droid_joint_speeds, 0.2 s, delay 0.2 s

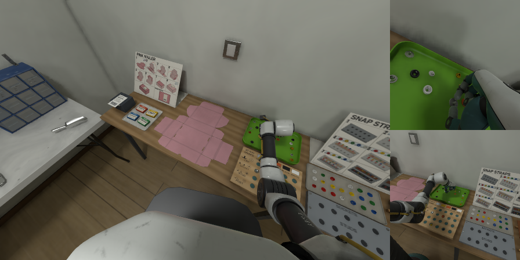R joints 30 8 62 -14 -61 36, 598 -351 833, 0 0 -100, 83 -56 0, 6, tips 18 32 107, 18 61 108, 6 44 65, -10 41 59, -22 41 53. Torso joints 404. Base. Camera 71 12 1498, 58 12 -80, 20 -98 0

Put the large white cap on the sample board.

[-0.71, 0.35, 0.89, 0.33, -0.22, 0.09, 1.00, 0.000, 0.000, 0.000, 0.000, 0.000, 0.000, 0.000, 0.000, 0.000, 0.000, 0.000, 0.000, 0.000, 0.000, 0.000, 0.000, 0.000, 0.000, 0.00]
